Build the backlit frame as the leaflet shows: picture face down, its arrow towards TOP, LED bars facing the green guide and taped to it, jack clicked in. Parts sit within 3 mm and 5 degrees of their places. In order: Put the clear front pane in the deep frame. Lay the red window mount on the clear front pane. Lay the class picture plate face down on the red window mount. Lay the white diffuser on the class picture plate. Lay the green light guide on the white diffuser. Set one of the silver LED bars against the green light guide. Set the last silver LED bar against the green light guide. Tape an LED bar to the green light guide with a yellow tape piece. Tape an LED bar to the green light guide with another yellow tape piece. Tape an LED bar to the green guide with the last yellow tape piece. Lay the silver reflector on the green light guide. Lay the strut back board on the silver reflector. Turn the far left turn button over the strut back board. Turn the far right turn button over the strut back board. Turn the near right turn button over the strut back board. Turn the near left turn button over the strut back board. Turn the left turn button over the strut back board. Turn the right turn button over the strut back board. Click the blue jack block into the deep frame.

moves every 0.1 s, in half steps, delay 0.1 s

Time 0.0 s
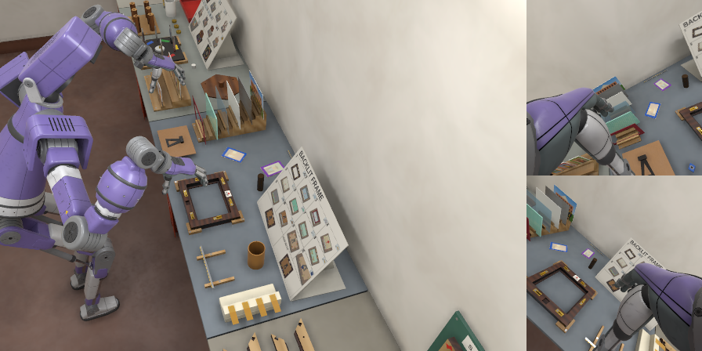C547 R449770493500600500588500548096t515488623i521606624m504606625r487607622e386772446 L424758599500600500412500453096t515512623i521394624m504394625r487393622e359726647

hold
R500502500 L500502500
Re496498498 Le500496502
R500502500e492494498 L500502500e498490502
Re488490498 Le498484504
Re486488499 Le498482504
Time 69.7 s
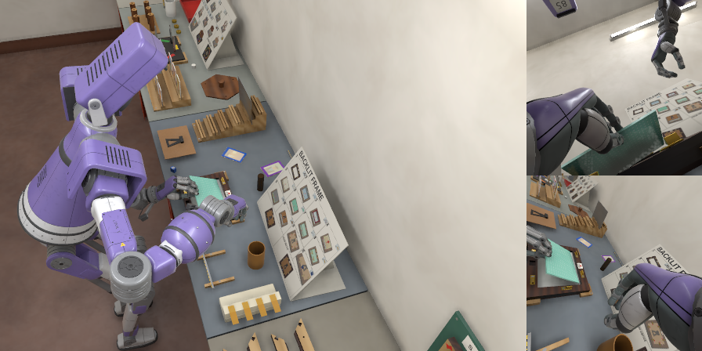C547 R486799483504600507544491589016t515532625i521562626m504562625r487563621e431745397 L451828533596528505472596496000t517462624i524447625m504449625r488450621e356815588

L501518492511500510500
L500516494501500515500
L497514497494500517500
L497512497495500515500
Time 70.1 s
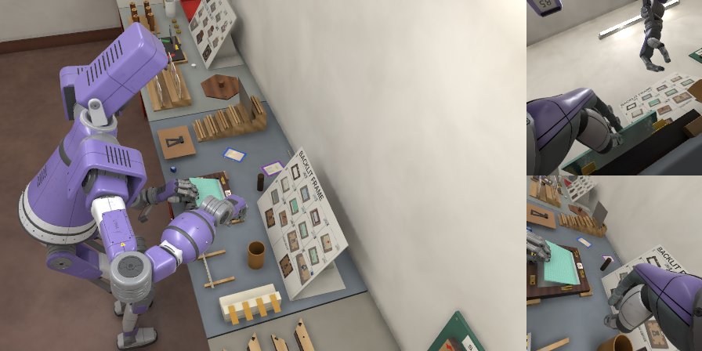C547 R486799483504600507544491589016t515532625i521562626m504562625r487563621e431745397 L450832532593537506463593499000t517462624i524448624m504449624r488450621e354815587

L499508497497500509500
hold
hold
hold
L500498500494500517500t499486495i497508497m500504498r500501499e492498506
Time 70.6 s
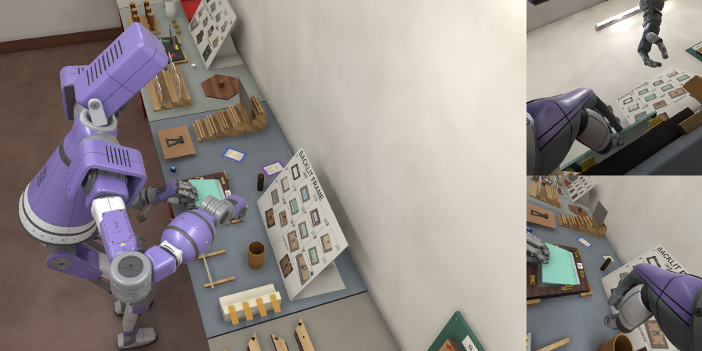C547 R486799483504600507544491589016t515532625i521562626m504562625r487563621e431745397 L450833532591541506459591498000t517462624i523448624m504449624r488450621e354815587

L502496501489500532500t501500500i500501500m500501500r500501500
L504494501487500538500t500501500i501499500m500499500r500499500
L506494502488500536500t500500499i501497500m500498500r500498500
L508494501486500535500t500499499m500497500r500497500
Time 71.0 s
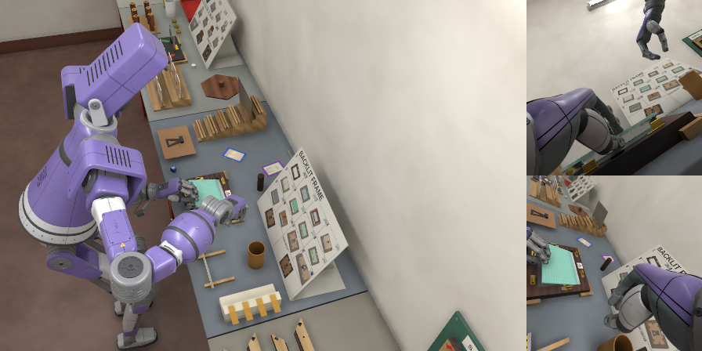C547 R486799483504600507544491589016t515532625i521562626m504562625r487563621e431746397 L450833532580560502440580491003t517467625i524448624m504448624r488450621e349814587

L508496501486500535500t500500499i501496500m500497500r500496500e504502495
L506498502487500538500t499503499i500494500m500491500r500489501e513504498
L506500502487500538500i499494501m500490500r500489500
L500500500488500536500t499502500i498495502m500492501r500493500
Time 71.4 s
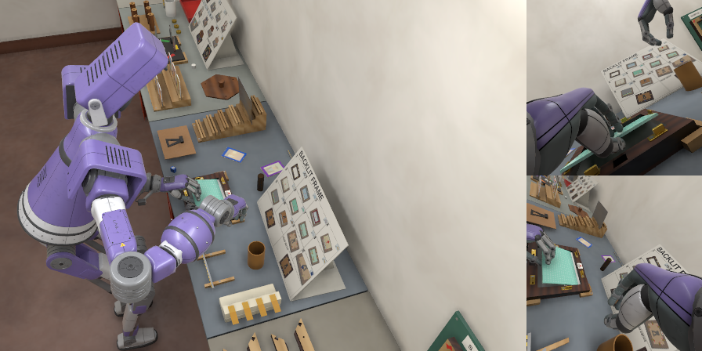C547 R486799483504600507544491589016t515532625i521562626m504562625r487563621e431746397 L451833532560580496421559484012t516469624i524442624m504441624r488442621e352815586

L497498497488500534500t499501500i498497501m500498501
L487488494492500523500t499500500
L482476496t499498500i499499500e504500501
L485458506497500508500t500498500e511500506
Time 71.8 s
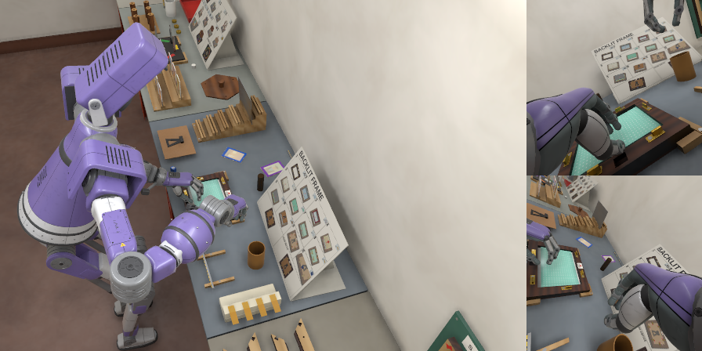C547 R486799483504600507544491589016t515532625i521562626m504562625r487563621e431746397 L450832531544589490411542481018t515471624i522438625m504437625r488437621e354816585

L491444514495500513500e524502504
L494460511e521504501
L499488504501500504500e509502499
Le501500498
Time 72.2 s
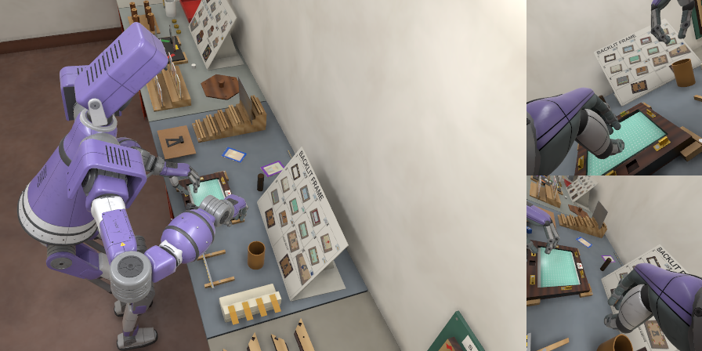C547 R486799483504600507544492589016t515532625i521562626m504562625r487563621e431745397 L447823533538592488408535480016t515469624i521438626m504437625r488437621e358816585

L502500501500500500500
hold
L500500500i500499500
Lt514495500i501487502m500495502r499499501
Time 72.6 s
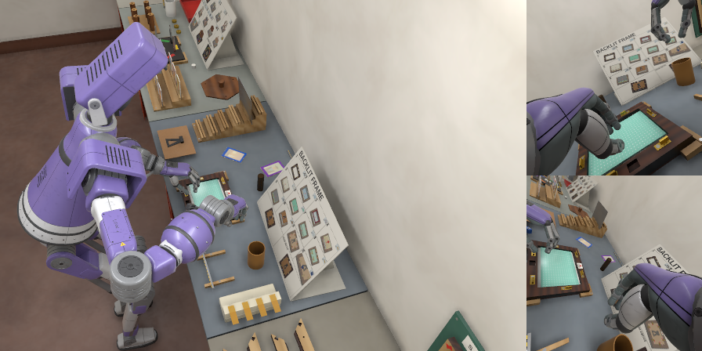C547 R486799483504600508544491589016t515532625i521562626m504562625r487563621e431745397 L447823533537592488408535480016t515469624i521438626m504437625r488437621e358816585

Lt538478492i502460498m499471506r498487504
Lt548461477i504440487m499440498r497456501
Lt535448462i504437472m500430484r496438489
Lt504446456m501447478r497436473
